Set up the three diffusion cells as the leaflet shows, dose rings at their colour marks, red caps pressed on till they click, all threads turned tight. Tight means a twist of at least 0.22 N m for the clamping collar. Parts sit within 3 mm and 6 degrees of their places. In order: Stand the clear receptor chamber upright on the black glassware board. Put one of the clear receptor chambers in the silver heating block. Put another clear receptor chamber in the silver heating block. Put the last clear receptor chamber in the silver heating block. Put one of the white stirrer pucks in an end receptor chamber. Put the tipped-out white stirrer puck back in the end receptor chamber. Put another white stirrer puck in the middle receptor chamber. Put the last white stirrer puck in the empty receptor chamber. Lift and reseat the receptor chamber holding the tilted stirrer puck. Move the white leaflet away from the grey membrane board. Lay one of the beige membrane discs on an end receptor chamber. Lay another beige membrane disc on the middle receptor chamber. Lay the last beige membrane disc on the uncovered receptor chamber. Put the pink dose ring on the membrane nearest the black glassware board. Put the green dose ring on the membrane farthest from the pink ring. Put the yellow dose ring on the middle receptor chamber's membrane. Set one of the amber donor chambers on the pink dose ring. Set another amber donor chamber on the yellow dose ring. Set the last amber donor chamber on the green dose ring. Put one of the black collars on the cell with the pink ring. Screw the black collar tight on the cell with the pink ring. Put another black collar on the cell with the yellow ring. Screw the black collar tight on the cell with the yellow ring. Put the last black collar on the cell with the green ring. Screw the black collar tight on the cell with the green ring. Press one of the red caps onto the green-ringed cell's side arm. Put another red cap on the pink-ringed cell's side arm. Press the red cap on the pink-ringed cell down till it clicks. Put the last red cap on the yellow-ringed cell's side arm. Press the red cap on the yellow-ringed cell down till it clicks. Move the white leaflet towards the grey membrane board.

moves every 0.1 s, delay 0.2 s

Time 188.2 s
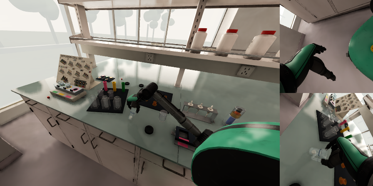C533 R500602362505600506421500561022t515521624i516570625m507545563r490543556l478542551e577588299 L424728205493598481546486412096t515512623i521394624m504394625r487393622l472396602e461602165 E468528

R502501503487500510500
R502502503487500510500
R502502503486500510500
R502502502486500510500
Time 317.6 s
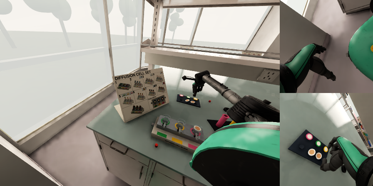C533 R623602408516598488542505590025t517519606i517575607m506543574r490540566l479539559e599551307 L424728205493598481546486412096t515512623i521394624m504394625r487393622l472396602e461602165 E468528

R502515499
R500508500
hold
R500501500
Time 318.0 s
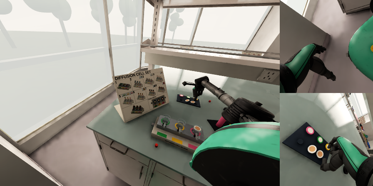C533 R626609407519597486541505591025t517519606i517575607m506543574r490540566l479539559e598553308 L424728205493598481546486412096t515512623i521394624m504394625r487393622l472396602e461602165 E468528

hold
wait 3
R501505499500499499500
R501511499
R501515499500499500500
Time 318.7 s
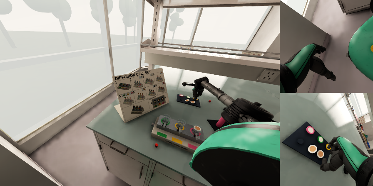C533 R626610407519597486541505591025t517519606i517575607m506543574r490540566l479539559e598553308 L424728205493598481546486412096t515512623i521394624m504394625r487393622l472396602e461602165 E468528

R501516500500499500500
R501514500
R500511500
R500506500
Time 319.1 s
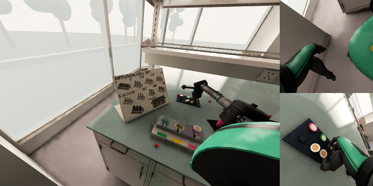C533 R626616407520597486539505592025t517519606i517575607m506543574r490540566l479539559e596556308 L424728205493598481546486412096t515512623i521394624m504394625r487393622l472396602e461602165 E468528

R500503500
hold
hold
hold
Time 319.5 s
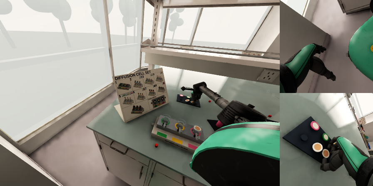C533 R626618407520597486539505592025t517519606i517575607m506543574r490540566l479539559e596556308 L424728205493598481546486412096t515512623i521394624m504394625r487393622l472396602e461602165 E468528

Rt500504500i500495500
hold
Ri501495500
Rt500502500i500495500
Ri500496500
Rt500503500i500496500
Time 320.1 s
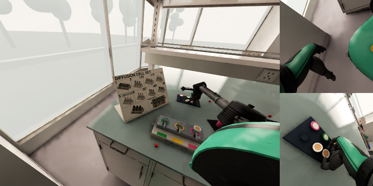C533 R626618407520597486539505592019t517522606i517570607m506543574r490540566l479539559e596557308 L424728205493598481546486412096t515512623i521394624m504394625r487393622l472396602e461602165 E468528

Rt500499500i500499500
Rt500502499i500497499m500500499r500500499l500501499
Rt500503499m500500497r500500497l501500497
Rt501504499i501496498l501501497
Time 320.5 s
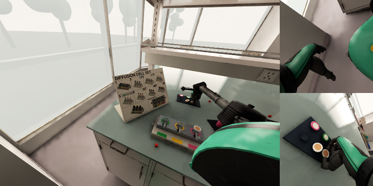C533 R626618407520597486539505592017t517523606i517567608m506543574r490540566l478539559e596557308 L424728205493598481546486412096t515512623i521394624m504394625r487393622l472396602e461602165 E468528

R500497500t500504499i501495498m500500497r500500497
R500491500m500500497r500500497l500500498
R496484497m500500497l500500498
R488479492501501501500m500500497r500500497l500500498
